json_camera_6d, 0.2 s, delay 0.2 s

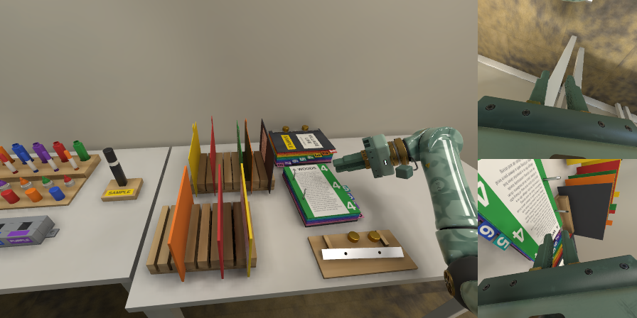R 285 19 592, -82 25 52, -53 -67 -51, 16. L -190 487 475, 18 62 77, -97 24 3, 28. Base. Head -12 37. Camera 1337, 0 -80 -61
{"right": {"position": [0.285, 0.019, 0.592], "rotation": [-0.221, 0.693, -0.686, -0.535, -0.674, -0.509], "gripper": 0.016}, "left": {"position": [-0.190, 0.487, 0.475], "rotation": [0.171, 0.748, -0.641, -0.970, 0.244, 0.026], "gripper": 0.028}, "base": [0.000, 0.000, 0.000], "head": [-0.214, 0.649]}

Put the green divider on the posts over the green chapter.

{"right": {"position": [0.220, -0.004, 0.556], "rotation": [-0.129, 0.758, -0.639, -0.770, -0.482, -0.417], "gripper": 0.016}, "left": {"position": [-0.190, 0.487, 0.475], "rotation": [0.171, 0.748, -0.641, -0.969, 0.244, 0.026], "gripper": 0.029}, "base": [0.000, 0.000, 0.000], "head": [-0.214, 0.650]}
